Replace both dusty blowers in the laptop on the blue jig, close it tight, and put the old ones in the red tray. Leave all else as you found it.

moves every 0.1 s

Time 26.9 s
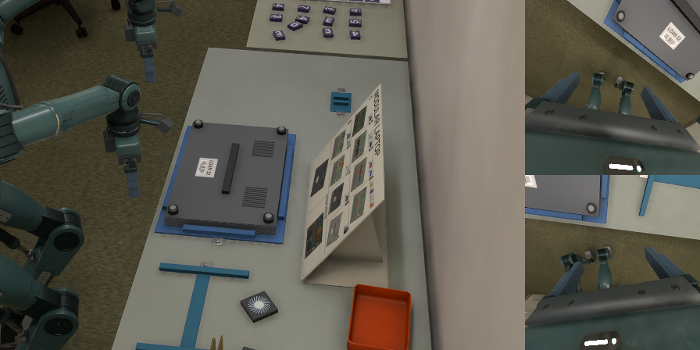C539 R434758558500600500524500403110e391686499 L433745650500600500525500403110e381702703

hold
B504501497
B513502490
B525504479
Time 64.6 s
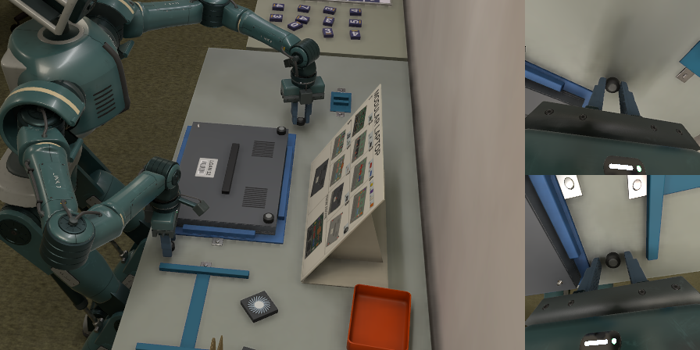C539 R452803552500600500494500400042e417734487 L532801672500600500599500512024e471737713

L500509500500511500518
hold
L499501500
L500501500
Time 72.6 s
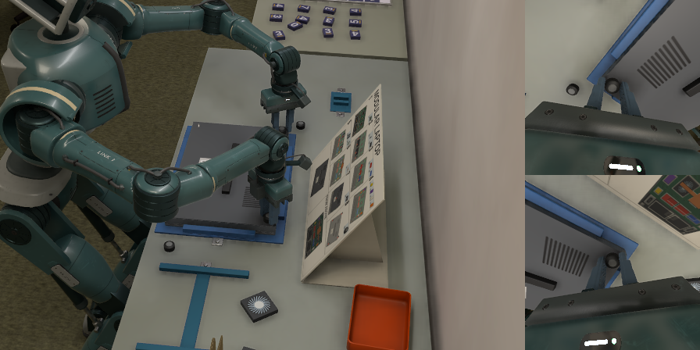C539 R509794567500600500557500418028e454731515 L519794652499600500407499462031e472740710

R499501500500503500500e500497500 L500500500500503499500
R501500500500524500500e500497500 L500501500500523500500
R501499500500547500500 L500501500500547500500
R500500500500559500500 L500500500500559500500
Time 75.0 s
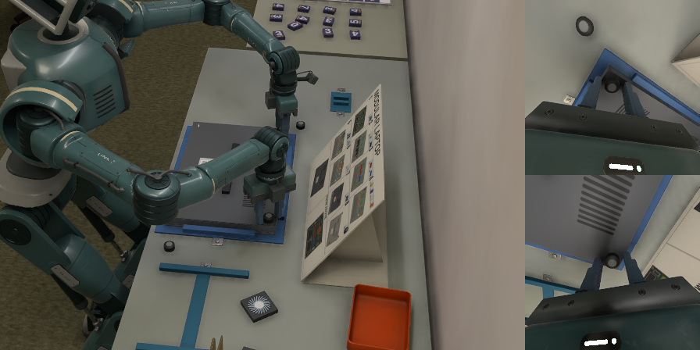C539 R509794567500600500593500536038e454733515 L518794652500600500515500401038e472734711

R500500500500560500500 L500500500500560500500
R500500500500561500500 L500500500500561500500
R500500500500556500484 L500500500500557500483
R500500500500536500500 L500500500500536500500
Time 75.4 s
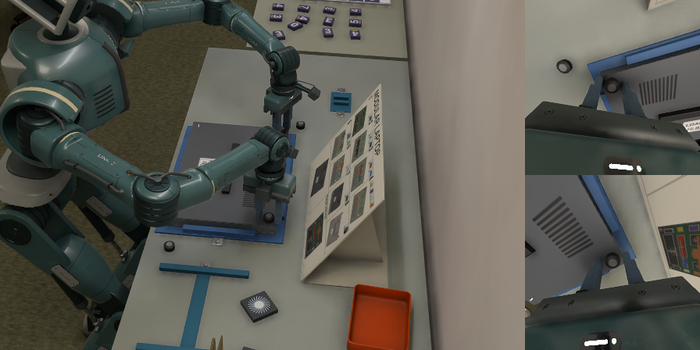C539 R509794567500600500590500455032e454734515 L518794652500600500436500423031e472733711

R500500500500511500500 L500500500500511500500
R500500501500479500500 L500500500500479500500
R500500501500453500500 L500500500500453500500
R500500500500442500500 L500500500500441500500e500499500
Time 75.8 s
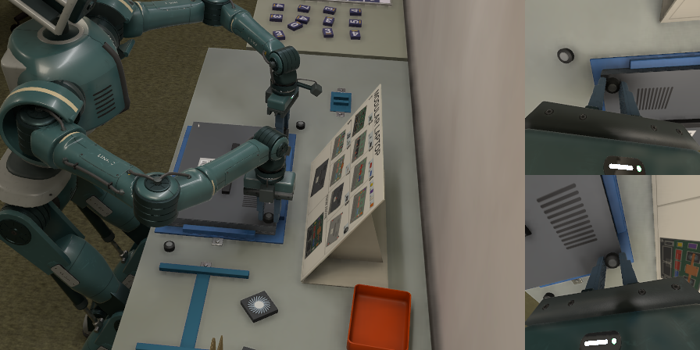C539 R509794567500600500600500494025e454734515 L519794652500600500472500404024e472734711

R500500500500440500500 L500500499500440500500
R500500500500440500500 L500500499500440500500
R500500500500439500500 L500500499500439500500
R501500501500439500500 L500500499500440500500
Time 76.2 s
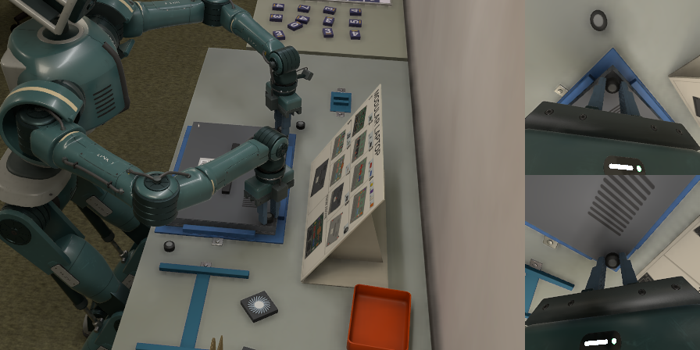C539 R509794567500600500567500574025e454733515 L519794652500600500558500418024e472734711

R501500501500439500500 L500500499499440500500
R501500501500440500500 L500500499499440500500
R501500501500440500500 L500500499499440500500
R501500501500439499500 L500500499499439500500e501499499
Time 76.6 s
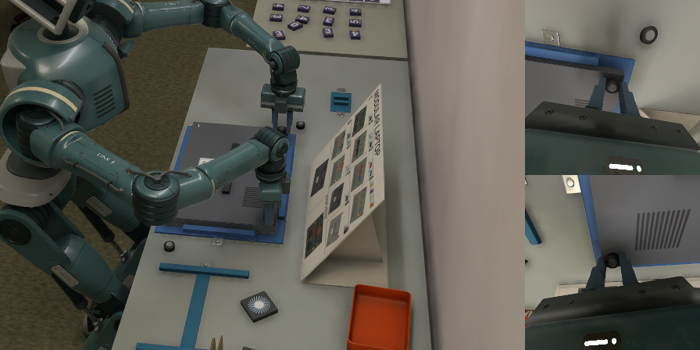C539 R509794566500600500484500599025e454733515 L518794652500600500600500494024e472735711

R501500501500439499500 L500500499499439500500
R501500501500439499500 L500500499499439500500
R501500501500439500500 L500500499500439500500
R501500501500439500500e501495501 L501500499500440500500
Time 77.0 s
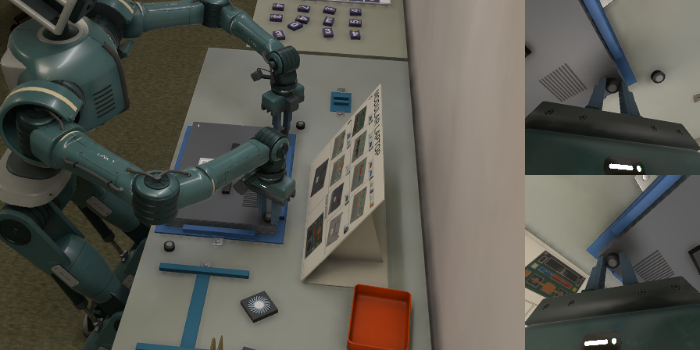C539 R509794566500600500413499549025e454733515 L518794652500600500567500575024e472736711

R501500502500439499500 L501500499500439500500
R501500502500439499500 L501500499499439500500
R500500502500439499500 L501500499499439500500
R500500502500439499500 L501500499500439500500
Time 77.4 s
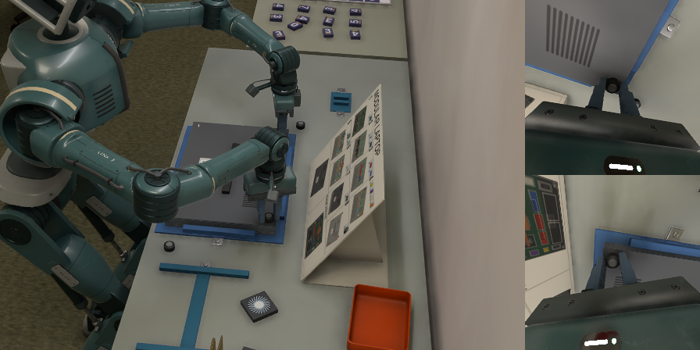C539 R509794566500600500408500462025e454731515 L518794652500600500483500598024e472737711

R500500502500439500500 L501500499500440500500
R500500502500439500500 L501500499500440500500
R500500502500439500500 L501500500500440500500
R500500501500439500500 L501500500500439500500e500500500
